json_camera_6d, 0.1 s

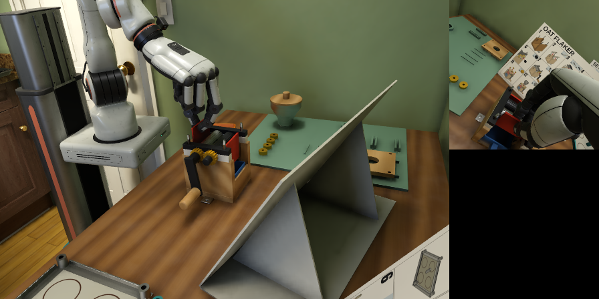R -55 -65 775, 11 89 44, 91 10 -41, 0, tips 21 56 177, 34 76 179, 9 76 178, -15 61 79, -31 59 72. Base. Camera 463, -6 -89 -46
{"arm": {"position": [-0.055, -0.065, 0.775], "rotation": [0.409, -0.445, 0.797, 0.907, 0.098, -0.411], "gripper": 0.000, "thumb": [0.021, 0.056, 0.177], "index": [0.034, 0.076, 0.179], "middle": [0.009, 0.076, 0.178], "ring": [-0.015, 0.061, 0.079], "little": [-0.031, 0.059, 0.072]}, "base": [0.000, 0.000, 0.000]}

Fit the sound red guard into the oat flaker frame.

{"arm": {"position": [-0.055, -0.061, 0.776], "rotation": [0.409, -0.442, 0.798, 0.906, 0.098, -0.411], "gripper": 0.000, "thumb": [0.022, 0.069, 0.172], "index": [0.032, 0.068, 0.176], "middle": [0.008, 0.069, 0.175], "ring": [-0.015, 0.061, 0.079], "little": [-0.031, 0.059, 0.072]}, "base": [0.000, 0.000, 0.000]}
